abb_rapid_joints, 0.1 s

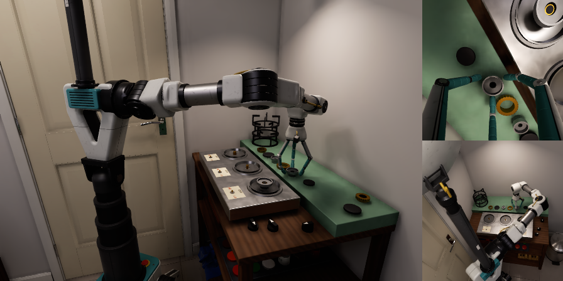R joints 42 100 -59 76 -77 74 94, 351 -698 874, 0 0 -100, 46 89 0, 61, tips 0 -37 199, 32 18 199, -32 18 199. Torso joints 331. Base. Camera -637 -699 1335, 89 34 -32, 34 -94 -3
MoveAbsJ [42.5,100.4,-58.9,76.0,-77.3,73.8,93.7], vmax, fine, tool0;
g_MoveTo 60.5;
Set_thumb [0.0,-36.9,199.3];
Set_index [31.8,18.4,199.1];
Set_middle [-31.5,18.2,199.3];
Set_torso [330.9];
Set_base [0.0,0.0,0.0];

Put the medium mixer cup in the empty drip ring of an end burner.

g_MoveTo 64.1;
Set_thumb [0.0,-38.3,199.3];
Set_index [32.5,19.1,199.3];
Set_middle [-33.7,19.3,199.3];
